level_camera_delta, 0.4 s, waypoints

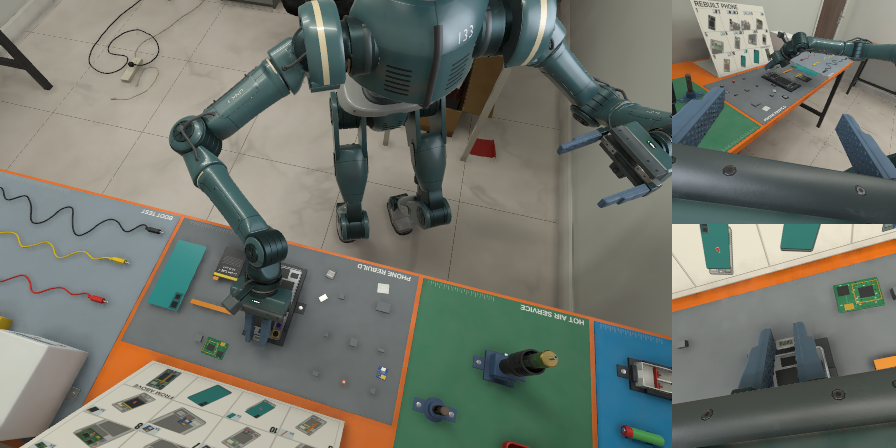R -181 752 111, -19 75 -63, -96 0 29, 19. L 428 537 356, -95 12 -30, -30 3 95, 110. Base. Camera 797, -2 90 44, 100 2 0

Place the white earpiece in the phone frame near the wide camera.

R506508515501497500497 L500500500 B500500500
